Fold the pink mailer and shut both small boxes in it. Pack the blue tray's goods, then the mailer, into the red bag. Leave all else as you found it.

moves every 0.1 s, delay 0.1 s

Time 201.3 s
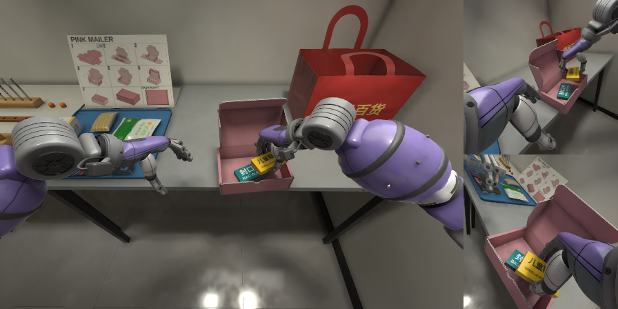C549 R523599331500600500453500588044t515514624i521573625m504573625r487573622e596569269 L467589312535594493459509409084t515503624i521403626m504403625r487403622e385565245 E500549

R491500501
R500500500
hold
R500503501t499523496i500486497r500497499
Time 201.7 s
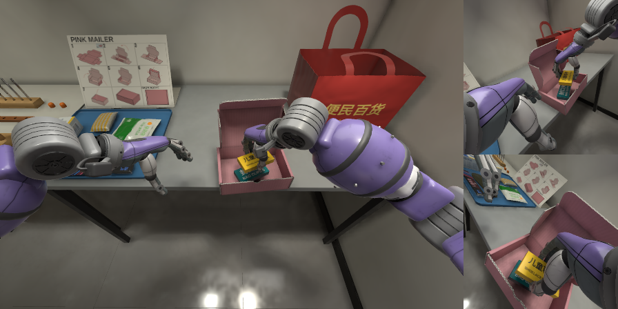C549 R516599332500600500457500590044t515514624i521573625m504573625r487573622e590571273 L467588312535594493459509409084t515503624i521403626m504403625r487403622e385565245 E500549

R499515508
R498529514e495506499
R499533512
R500528506
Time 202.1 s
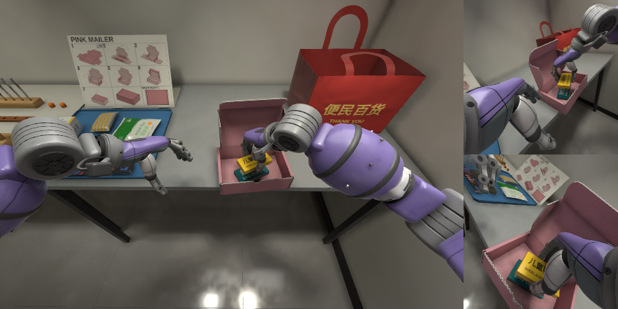C549 R516606335500600500457500590044t514514624i521573625m504573625r487574621e588573273 L467588312535594493459509409084t515503624i521403626m504403625r487403622e385565245 E500549

R500523502
R500518500
R500509500
hold
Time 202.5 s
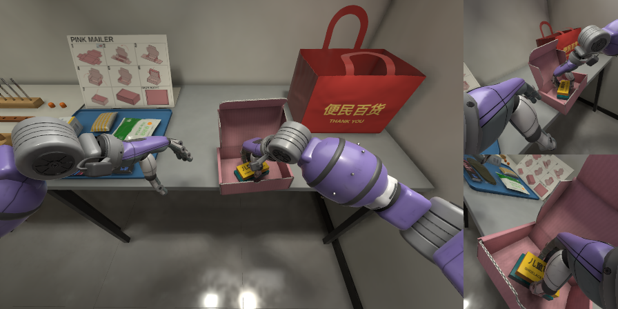C549 R516617337500600500457500590044t514514624i521573625m504573625r487574621e587576271 L467588312535594493459509409084t515503624i521403626m504403625r487403622e385565245 E500549

hold
Rt501517497i500490498m501495499r500498500
Rt500506500i500497500m500498500r500499500
Rt500499500i500501500m500501500r500501500
R500501500t500499500i500501500r500501500
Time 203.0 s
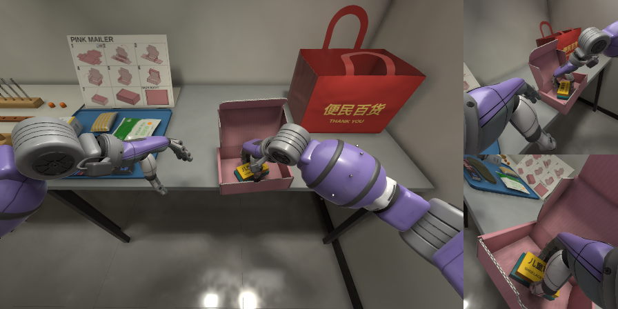C549 R516617337500600500457500590045t514513624i521573625m504574625r487574622e587576270 L467588312535594493459509409084t515503624i521403626m504403625r487403622e385565245 E500549

Rt500499500i500502500m500502500r500502500
Rt500499500i500502500m500503500r500503500
Rt500496500i500507500m500507500r500507500
Ri500508500m500507500r500508500
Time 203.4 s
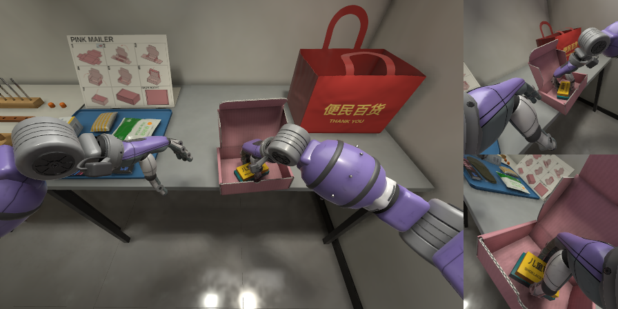C549 R516617337500600500457500590050t514511624i521576626m504576625r487576622e587576270 L467589312535594493459509409084t515503624i521403626m504403625r487403622e385565245 E500549

Rt501499500
Rt501502500
hold
hold
R500479496 L501500509498499496500
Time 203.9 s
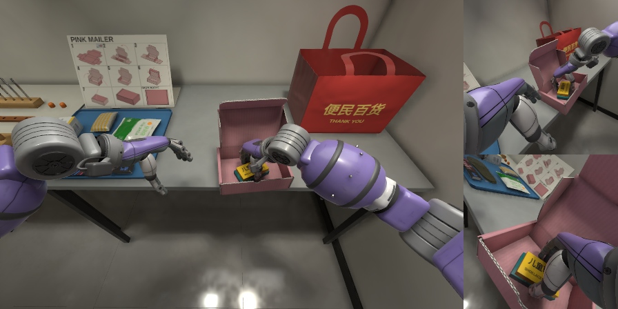C549 R516617337500600500457500590059t515510624i521583626m504583625r487584622e587576270 L467589312535594493459509409084t515503624i521403626m504403625r487403622e385565245 E500549

R500458492501501500500 L502500517496498492500
R498451491503502501500 L502500519496497490500
R495452491504503502500 L502500519496497490500
R493450491506505502500e499487512 L503500519496497490500
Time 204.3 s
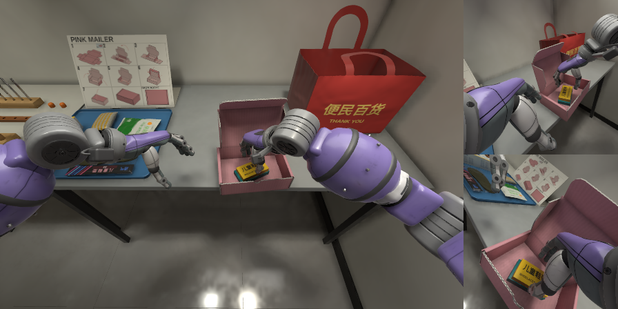C549 R515603334499600502458498591058t515510624i521583626m504583625r487584622e589573272 L468588317544589490462509408084t515503624i521403626m504403625r487403622e387567247 E500549

R491452491507506502500e496487513 L503501519496497491500
R490453491508507503500e492489513 L503500519496497490500
R489452492508507504500 L504500519496497490500
R489453496507507503500 L505501519496496490500
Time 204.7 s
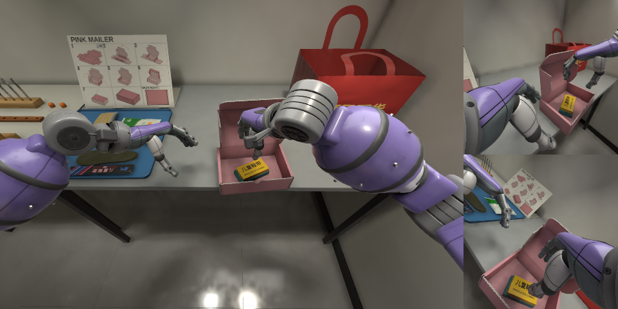C549 R512582331496599514467486593058t515510624i521583626m504583625r487584622e587568277 L470588326557581486467508406084t515503624i521403626m504403625r487403622e392572251 E500549

R489453503506507502500 L505501519496496490500
R488455513502508501500 L505501519496497490500
R487461523499508499500 L506501519496497491500
R487471533496507499500 L507501519496497491500
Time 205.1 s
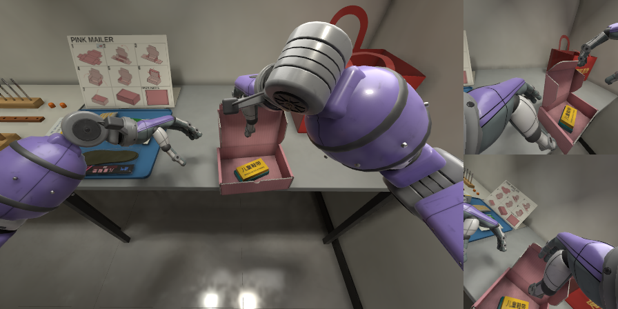C549 R507561332494597522478477595058t515510624i521583626m504583625r487584622e578561287 L472588334569570484472506404084t515503624i521403626m504403625r487403622e397576255 E500549

R488483541494507499500e473474518 L508501519496497490500
R491498546492505499500 L508501519496497490500
R492510547491503499500 L508500519496497491500
R493517549490503498500e477481509 L509501520496496490500
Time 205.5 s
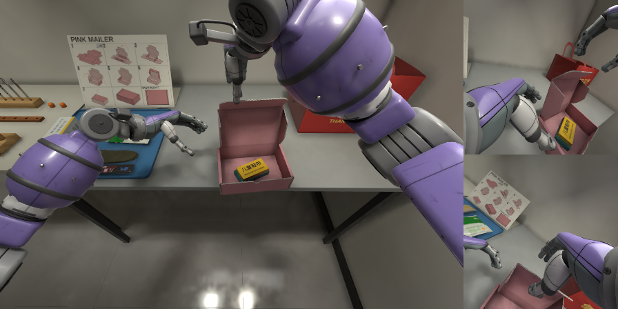C549 R502553349498599513487487598058t515510624i521583626m504583625r487584622e565550296 L476588342580558483477503403084t515503624i521403626m504403625r487403622e404579260 E500549

R494517544491502498500e479478508 L509501518496496491500
R497510527496501500500e487487504 L506500511498498495500
R499504510
hold
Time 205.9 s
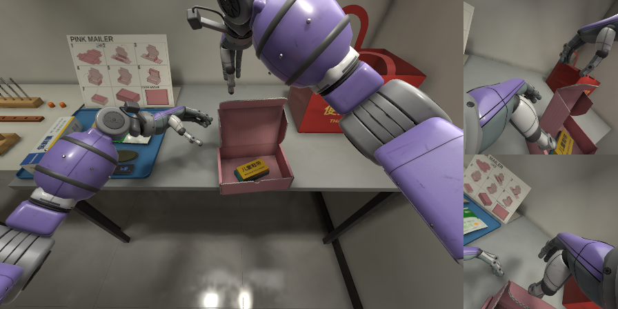C550 R499559365500600499490501600058t515510624i521583626m504583625r487584622e556542299 L480588349587547483481500402084t515503624i521403626m504403625r487403622e410581264 E500549

R501502500
R501501500500500500500
hold
Rt500506500i500495500m500495500r500494500 L505500500500501500500
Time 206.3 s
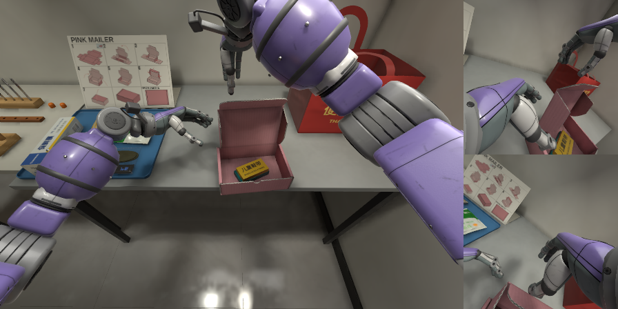C549 R499560366500600500490500600058t515510624i521583626m504583625r487584622e556542299 L480588350587547484481500402084t515503624i521403626m504403625r487403622e410582264 E500549

Rt500511500i500489500m500489500r500489500 L516500501500503500500
Rt500505500i500497500m500499500r500494500 L523500503500504500500
Rt500500499i500499500m500499500r500499500 L525500504500504500500
R500503497t500503500i500496500m500497500r500497500 L526501503500504500500
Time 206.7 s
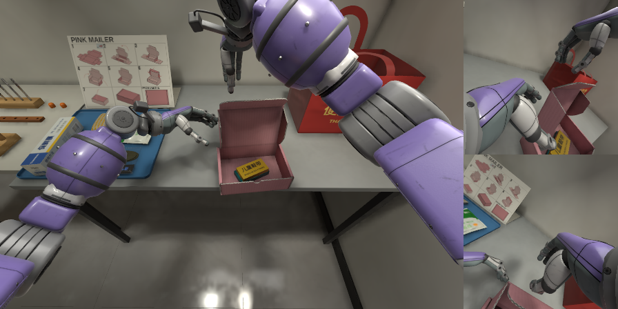C549 R499560366500600500490500600043t515518625i521576626m504576625r487575622e556542299 L486588350586547480478500402084t515503624i521403626m504403625r487403622e414582267 E500549

R501509490498500500500t500506499i500495499m500497499 L526500502500504500500
R502512485497500500500t501514498i499491498m500496499 L521502500500503500500
R502511482t500501500i500499500m500498500 L512505499
R502509481499500500500t500503500i500497500 L505508496
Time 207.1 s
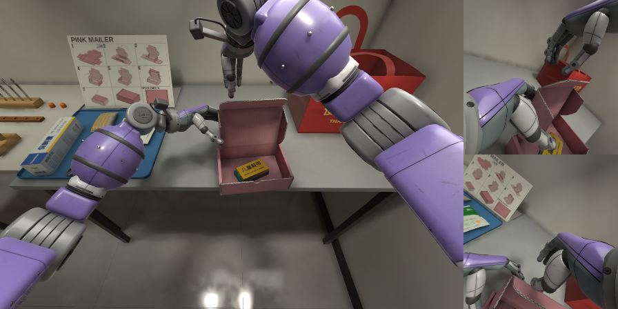C549 R500563362500600498490502600034t515524623i521571625m504574624r487573622e558545298 L496588350585547475472500404084t515503624i521403626m504403625r487403622e420582272 E500549

R502506480t499495501i500503501 L502509494
R502506479 L501507495
R502507480 L500504497
R502510483
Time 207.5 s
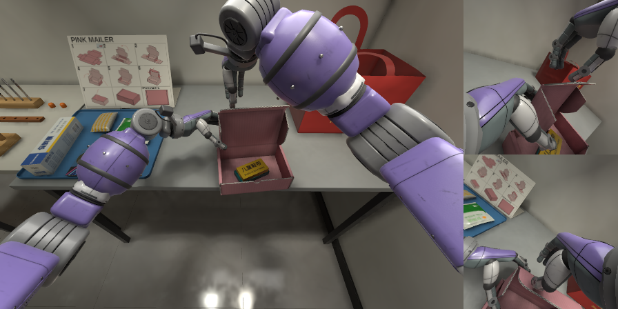C549 R501566354500600498490502600034t515523624i521572625m504573625r487573622e562550296 L498592349585547475472500404084t515503624i521403626m504403625r487403622e421584270 E500549

R501512488
R500515493
R500516498t500498501 Lt500499501
R500517501e504505498 Lt500498501
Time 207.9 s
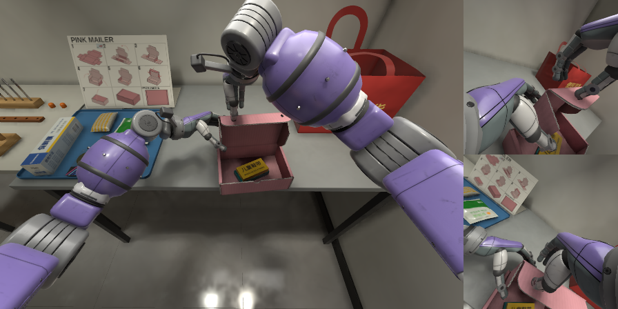C549 R501571348500600497490503600035t514523624i521572625m504573625r487573622e565554294 L498592348585547476472500404086t515505624i521403626m504403625r487403622e420584270 E500549

R500518502t501498501
R500515502t501498500 Lt501497501
Lt501497501
hold
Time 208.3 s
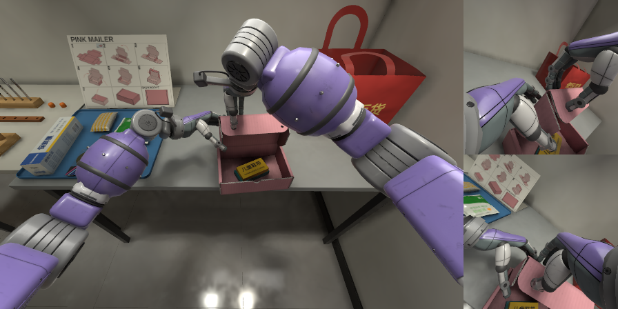C549 R501577348500600497490503599037t515521625i521573625m504573625r487573622e566556293 L498592348585547476472500404086t515505624i521403626m504403625r487403622e420584270 E500549

Lt500497500
Rt501500500 Lt500497500
hold
Lt500498500
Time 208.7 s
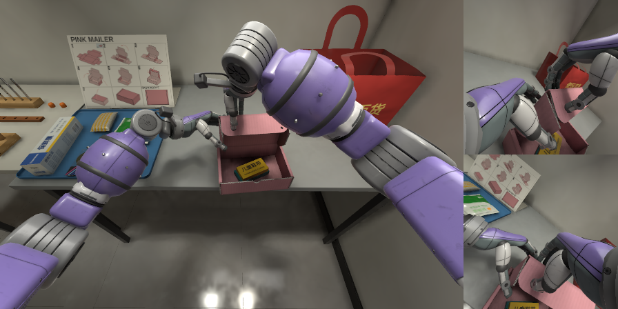C549 R501577348500600497490503599038t515520624i521573625m504573625r487573622e566557293 L498592348585547476472500404084t515503625i521403626m504403625r487403622e420584270 E500549

Rt501501500 L500500501
hold
Lt500499500
Rt501501501
hold
Rr500499500 L497501500
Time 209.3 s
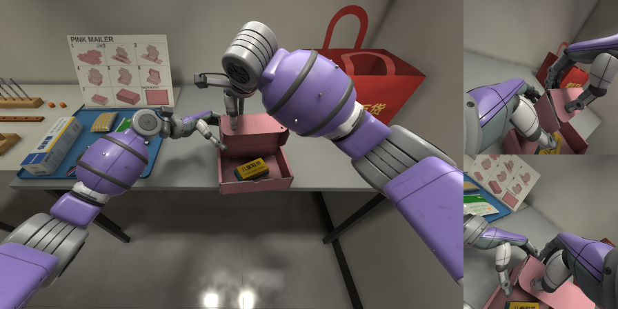C549 R501577348500600497490503599037t515521625i521573625m504573625r487573622e566557293 L498592348585547476472500404084t515502624i521403626m504403625r487403622e420584270 E500549

R500503500t500502500i500499500m500499500 L482502498
R500504499501501500500 L466504498t499500500
Rt500502499 L464509509501499502500
L470515523501498504500t500501500
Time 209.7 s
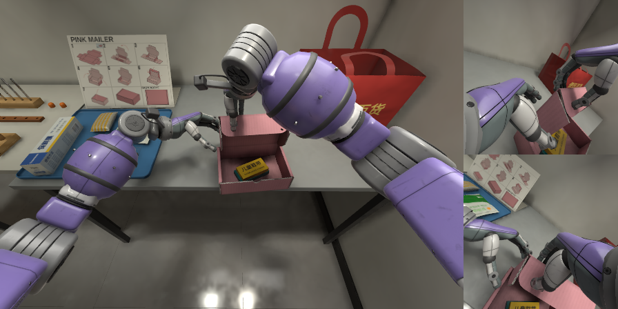C549 R501578348500600498491502600035t515522625i521572625m504572625r487572622e566557293 L488593348585547476473500404083t515502624i521403626m504403625r487403622e417584268 E500549

L479518536501496505500
L487521542501495506500
L499522539501496506500
L510522534501496506500
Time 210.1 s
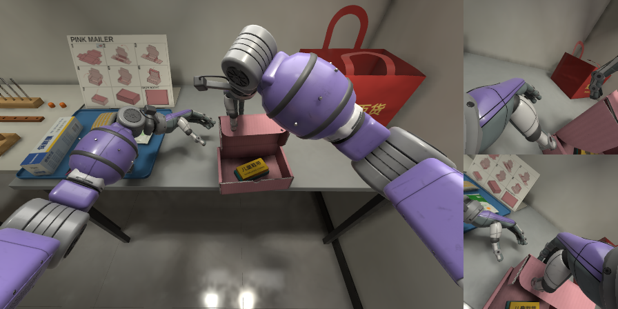C549 R501578348500600498491502600035t515522624i521572625m504572625r487572622e566557293 L480602364582554481478500402084t515503624i521403626m504403625r487403622e421579275 E500549

L524520522
L535518511
L538516504
L533511501
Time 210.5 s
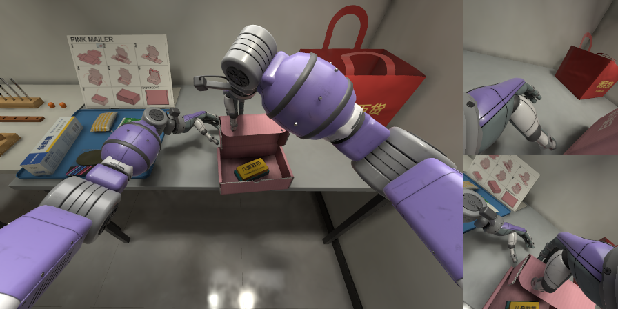C549 R501578348500600498491502600035t515522624i521572625m504572625r487572622e566557293 L491610372581557483480500402084t515503624i521403626m504403625r487403622e434576284 E500549

L525508498
R500502499502500500500 L515504496
R501505492507500500500t501502501 L512502494
R502509483512500501500 L511502493e497505495
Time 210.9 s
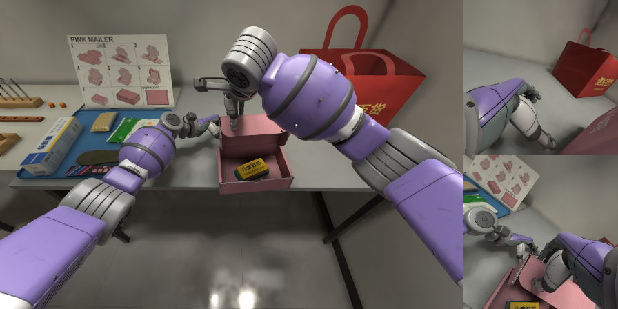C549 R501578347500600500491500600034t515522624i521572625m504572625r487572622e567558292 L501613371580557484481500402084t515503624i521403626m504403625r487403622e440578284 E500549

R503511480512500501500
R502512480511500501500 L501500499
R501513481511500501500 Lt500502500
R502514482510500501500
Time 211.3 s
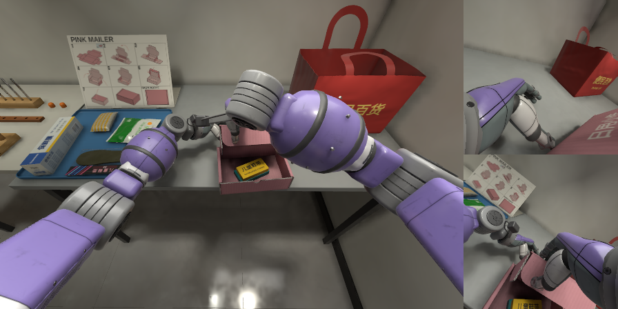C549 R502583339499598518491482598034t515523625i521572625m504572625r487572622e573564287 L503613369580557484481500402083t515502625i521403626m504403625r487403622e439579282 E500549

R501509490506500501500t500500499
R500504497 Lt501503499
hold
hold
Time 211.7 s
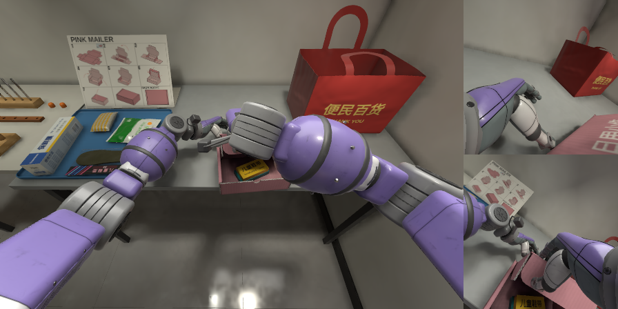C549 R502585336498597525491475596035t515522624i521572625m504572625r487572622e576568283 L503613369580557484481500402083t515502625i521403626m504403625r487403622e439579282 E500549

R501510493505500500500 Lt501503500
R502519486510500501500i501499500 Lt501504500
R502523485512500501500m501499501e512516482
R501522488512500501500m501500500r500499500e509514484
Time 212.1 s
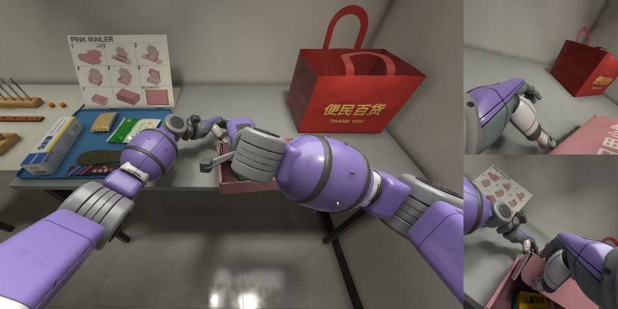C549 R503590332497594534492466594035t515522624i521572625m504572625r487572622e578572280 L503613369580557484481500402083t515502625i521403626m504403625r487403622e439579282 E500549

R501520490511500501500t500506500i499497500m500499500r500495500e507513484
R501517492509500501500t501508499i499496499m500498499 Lt501504499
R501516494508500501500
R501516493508500501500t501507499r500499500 Lt501505499
